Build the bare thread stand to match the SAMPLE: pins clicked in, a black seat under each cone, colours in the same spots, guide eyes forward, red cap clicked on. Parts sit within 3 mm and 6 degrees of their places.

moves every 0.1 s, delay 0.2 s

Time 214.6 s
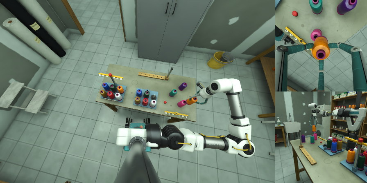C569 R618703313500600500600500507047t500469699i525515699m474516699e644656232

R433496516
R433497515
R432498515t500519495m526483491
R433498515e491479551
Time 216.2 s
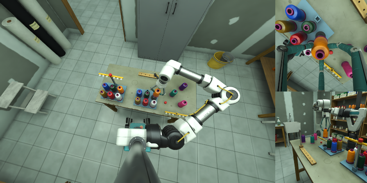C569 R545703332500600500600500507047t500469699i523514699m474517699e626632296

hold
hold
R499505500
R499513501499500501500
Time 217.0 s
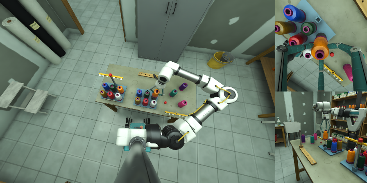C569 R545714332499600499600501507047t500469699i522514698m472515699e626636297

R499542499e501517502
R499536499t500515497i485491496m519485494e501514501
R499526498t500505499i495497499m507495499e501510500
R499517499t500499500i501500500m499500500
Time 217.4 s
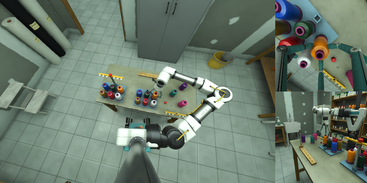C569 R545727332499600498600501507047t500469699i522514698m472515699e625642298

Rt500499500i501501500m499500500
R499502499t500498500i502501500m499501500
Rt500498500i502501500m498501500
Rt500495500i506503500m496503500
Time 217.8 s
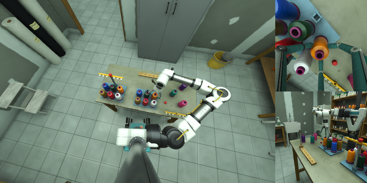C569 R545731333499600498600501507051t500466699i524515699m470516700e625644299

Rt500494500i508504500
Rt500496501
R499495499t500500501i504502501
R499489499
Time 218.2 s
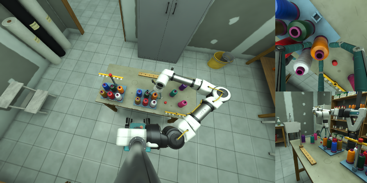C569 R545731332499600498600501507064t500460699i532519699m467519700e625644299

R499477499
R499465499
R502456504
R508453512500499500500
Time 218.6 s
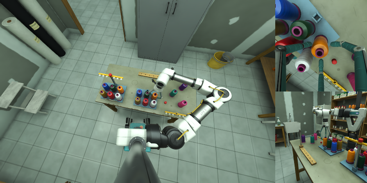C569 R545725332499600498600501507064t500462700i533519700m467519700e626642298

R516457523500498500500t500506500i495497500m505497500e504484490
R524464534501496499500t500512500i490494500m510494500
R530471543501495499500t500512500i490494500m511494500
R533475548501494499500t500506498i492495498m508496498
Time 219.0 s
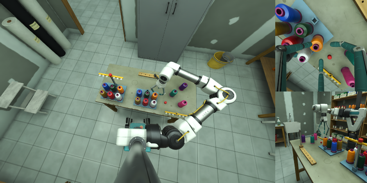C569 R550711339499600498600501510054t500467700i529517700m471517700e627637295

R535477550501494500500t500502500i499499500m502499500
R535477550501494500500i500499500m501500500
R535477549501494499500
R535477549501494499500
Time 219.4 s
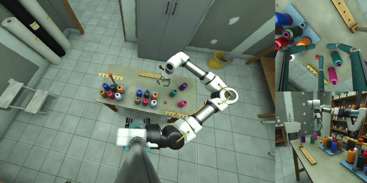C569 R562703356499600499599501516040t500474699i523513699m478513699e626636295

R535477549502494499500e489492512
R535477549502494499500e487492514
R533477548502495499500e484492517
R531478545501495499500e483493517
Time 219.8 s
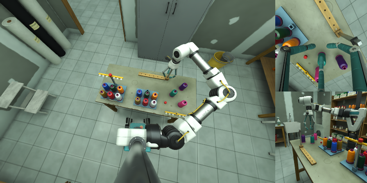C569 R575695373499600499597501524039t500474700i523512699m478513699e623633299

R527482539501496499500e483495517
R523487532501496499500e484496516
R517494523501497499500e488499512
R510500515
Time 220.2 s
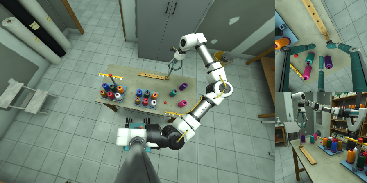C569 R585689387499600500596501529039t500474700i523512699m478513699e617631305

R504503507
R501502502
hold
hold
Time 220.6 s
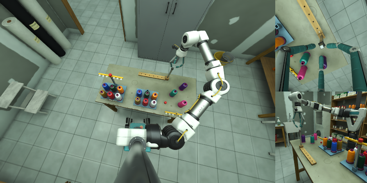C569 R588690392500600500595500530039t500474700i523512699m478513699e615631307

R499499499
hold
R499500499
R499506498
R499515498
R499530498
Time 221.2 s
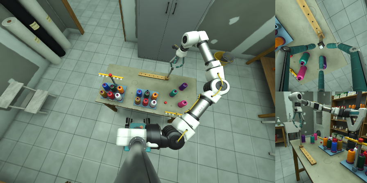C569 R588692392500600500595500530039t500474700i523512699m478513699e615631307

R499543499
R499556499
R499562499t500503500i498499500m502498500
R500564498t500506500i496498500m504497500
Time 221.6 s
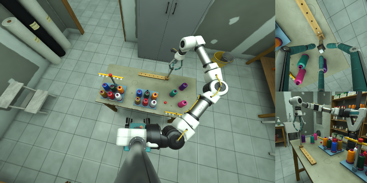C569 R588704392500600500595500530039t500474700i522512699m478513699e617637307

R500560498500500500500i496498500
R499551498t500501500i499500500m501500500e500522503
R499542498t500505498i494497498m506497498e499516503
R498529499t500501500i498499500m501499500
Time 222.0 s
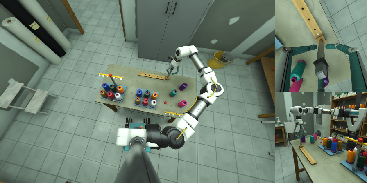C569 R588725391500600500595500530029t500480700i519511699m482511699e618646307

R499519498t500504499i497498499m503498499
R499510499t500506498i493496498m507496498
Rt500503501i497499501m503498501
R499502499t500502501i499499501
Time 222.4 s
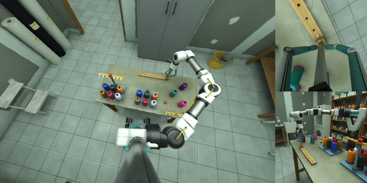C569 R588734391500600500595500530020t500484698i514508698m486508698e618649308

Rt500498501i502501501m498501501
R499502499t500502498i496497498m504497498
Rt500507497i490495496m510494496
Rt500511496i486492495m514492495
Rt500510497i488493496
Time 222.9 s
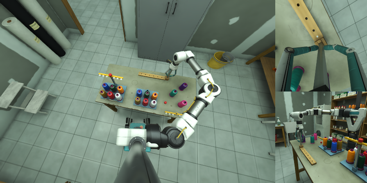C569 R588734392500600500595500530014t500486698i511506698m489507698e618649308

Rm511492496
Rt500509498
R500498498
R500492498
R499481498
R499467499t500507498i491495497m508492496
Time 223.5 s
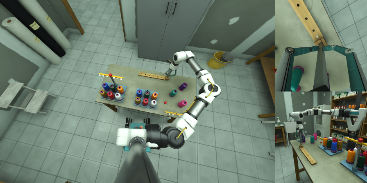C569 R588734391500600500595500530012t500487699i510506698m490507699e618649308

R496460497t500506498i494497498m506493497
R492462494i493496498
R482471487t500508497i492495496m508492496
R470480479t500509497i490495496m510491495
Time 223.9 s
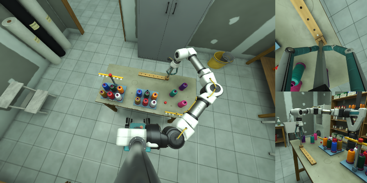C569 R587723391500600500595500530012t500486699i510506698m490506699e618644307

R458487470i490495496m511491495
R450491465t500509497
R447494462e502495497
R446495461e499494500
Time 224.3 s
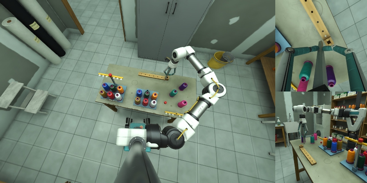C569 R575718383500600501595500530011t500487698i509505698m489506699e619642305

R445495460
R444494460
R444495460
R445495461
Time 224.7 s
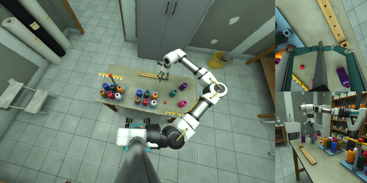C569 R557716370501600501595499530011t500487698i509505698m489506699e618640306

R447495462
R450495464i491495496m511490495e486494512
R456497468e485494512
R464500474
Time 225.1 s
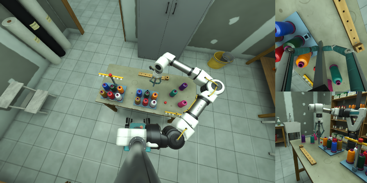C569 R539715358500600500595499530011t500487698i509505698m489506699e614638310

R474503481
R484506488
R491506493
hold
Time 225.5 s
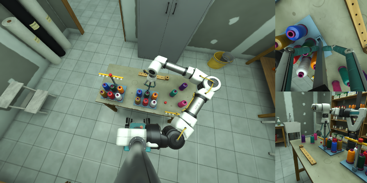C569 R529716351500600500595500530011t500487698i509505698m489506699e610637314

hold
hold
hold
R499505500500499501500
R499512500501498501500
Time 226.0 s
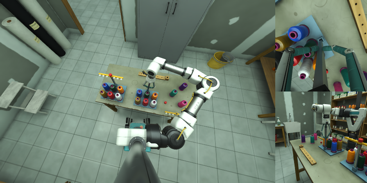C569 R529717350500600500595500530011t500487698i509505698m489506699e609637314

R500518500
R500521499i492495497m511489495
R499521499
R498521499
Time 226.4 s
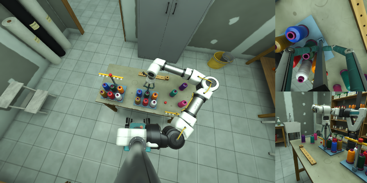C569 R529723350499600501595501532011t500487698i509505698m489506699e610640315

R498518499
R499514499
R499508498
hold
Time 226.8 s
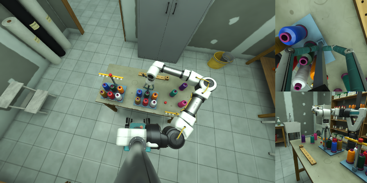C569 R528730350499600501595501532011t500487698i509505698m489506699e610644315

hold
R499500499t500507498i494496498m508492496
R499499499t500502499i498499499m503497499
R499498499t500499500i501500500m499500500
R499497499t500499500i501501500m499501500
R499491499t500498500i502501500m498501500
R499482499t500498500i502501500m498501500e502489497
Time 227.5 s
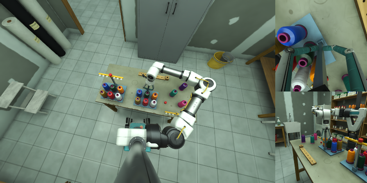C569 R528730350499600501595501532014t500485699i510506698m488507699e610644315

R499468499t500494500i506504500m494503500
R499456499t500490500i510506500m491505500
R499444499t500492501i510506501
R499437499m495503500
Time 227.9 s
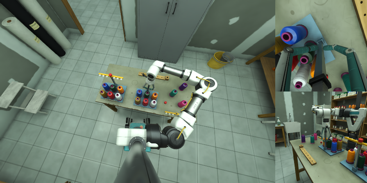C569 R528722350499600501595501532028t500479699i516509698m482510699e610639314

R499437499
R499441499t500499500
R499450499e499478494
R500460498
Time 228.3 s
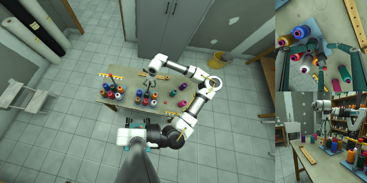C569 R529703350499600501595501532039t500474700i522513699m477513699e610631313

R506475493500503499500
R514489486500506499500t500497500i503502500m497502500
R526505477499511500500t500496500i504502500
R535516470499514500500m497502500
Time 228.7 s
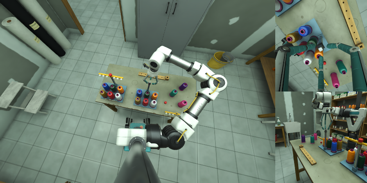C569 R530691349499600501595500530040t500473700i522513699m477513699e611626310

R541525465499517500500
R544529462499518500500
R544531461500518499500e542521452
R544531461499518499500e541522448
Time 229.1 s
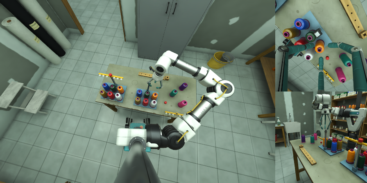C569 R542696339499600501599501514048t500469700i526515699m474515699e624631298

R544531461499518499500e537524445
R545531460499519500500e534527439
R545531460499519500500e532527433
R545531461500519499500
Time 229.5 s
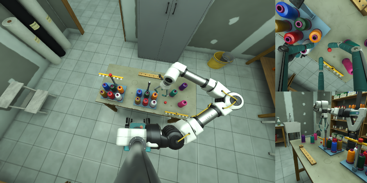C569 R557708327500600500600500492048t500469700i526515699m474515699e636639280

R544531461500519499500
R544531461499519499500
R544531460499519500500
R545531460499518499500
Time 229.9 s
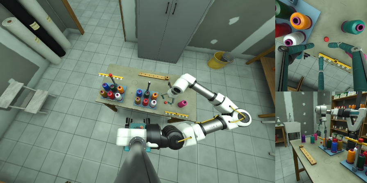C569 R573719313500600500595501470048t500469700i526515699m474515699e644648256

R545531460500518499500
R544530462500518499500
R541531464500517499500e487520421
R536531468500515499500
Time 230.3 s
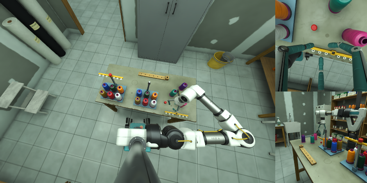C569 R588730300499600500587500450048t500469700i526515699m474515699e644657228

R527531476500511499500
R517529484500508500500
R509524491
R504517495
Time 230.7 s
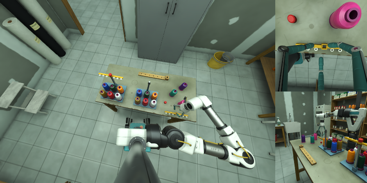C569 R600741291500600500577500436048t500469700i526515699m474515699e639661211

R501508498500501499500
R499503499
hold
hold
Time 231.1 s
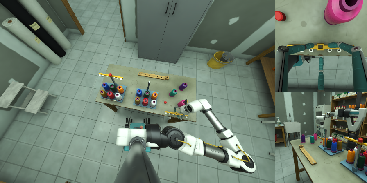C569 R602747289500600500575500434048t500469700i526515699m474515699e639660210

hold
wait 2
R499499501
hold
hold
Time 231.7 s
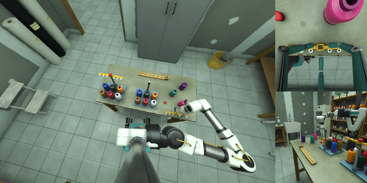C569 R602747289500600500575500434048t500469700i526515699m474515699e639660210

hold
hold
R498503499e498504499
R497509499
R496515499500499500500
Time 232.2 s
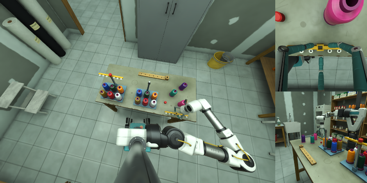C569 R602747289500600500575500434048t500469700i526515699m474515699e639660210

R496517499
R497515499
R498511499t500503500i498499500m502499500
R499507499t500505500i496498500m504498500
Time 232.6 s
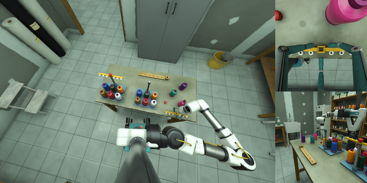C569 R601752289500600499576500435048t500469700i526515699m474515699e640660212

Rt500505500
R499502500t500505500i496498500m504498500
Rt500505500i496498500m504498500
Rt500505500i496497500m504498500
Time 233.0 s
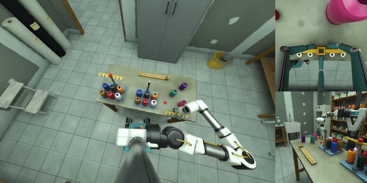C569 R601754289500600500576500435038t500475700i522513699m478513699e640660213

Rt500505500i496497500m504498500
R499499499t500505500i496498500m504498500
Rt500501500i499500500m504498500
Rt500502499i498499499m501499499
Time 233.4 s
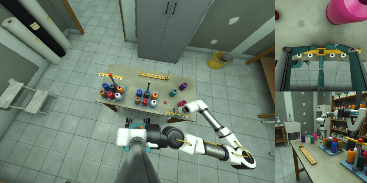C569 R601755289500600500576500435029t500480700i518511700m482511700e640660213

Rt500508497i490494497m508495497
Rt500515495i483489494m516491494
R499498499t500518494i479487492m520488492
R499491499
R498482500t500513496i483489493m516490494
R495468503t500510497i486490495m512492496e498504494
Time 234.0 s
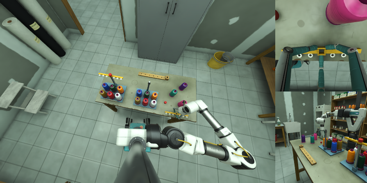C569 R601754289500600500576500435025t500483699i517510699m484510699e640660212

R490456507e501503500
R482448514t500512497i484489494m515491495e505499518
R473446521t500514496i482488493m517489494e510494537
R464450528t500516495i480487492m519488493e513489555
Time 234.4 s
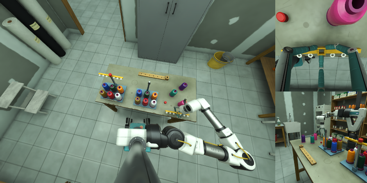C569 R598742291500600500576500435025t500482699i517510699m484510699e640660214

R458454533
R454459536500501500500i480487492
R452461537
R452462537
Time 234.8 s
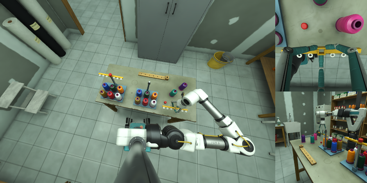C569 R586726302500600500575500434025t500482699i517510699m484510699e644655237

R452462537
R452462537
R452462537
R452462537500501501500e474470561
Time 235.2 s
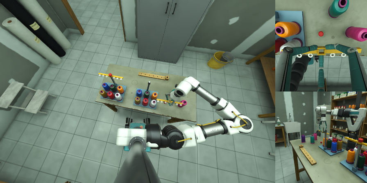C569 R570714315500600500575500434025t500482699i517510699m484510699e641645265

R452463536e471470556
R452463537e467471553
R452462536e465474549
R452462537e462475546
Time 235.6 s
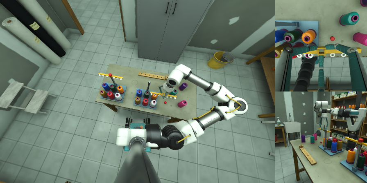C569 R552700330500600499574500433025t500482699i517510699m484510699e631634286

R453463536e460474541
R454466535
R457471532501501500500
R463483527
